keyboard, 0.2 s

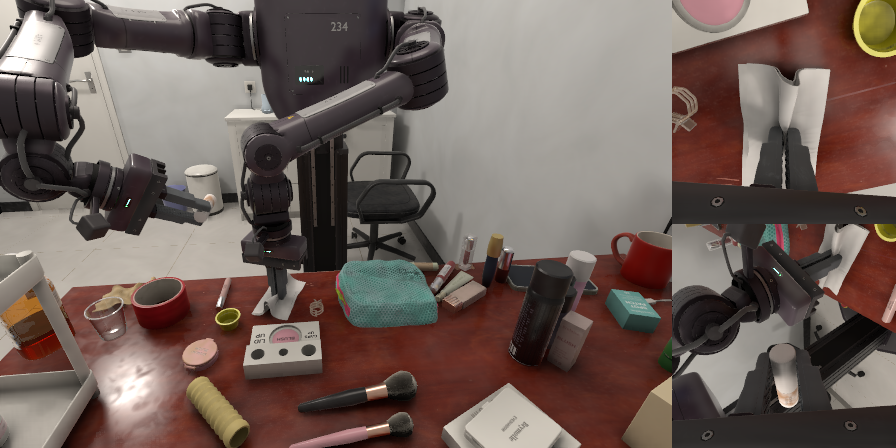R -232 234 510, 70 52 49, -57 82 -5, 20. L -115 415 528, 0 100 0, -97 0 25, 3. Base. Camera 428, 0 45 89, 100 1 0

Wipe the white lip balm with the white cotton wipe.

R> x19 L> r9 z3
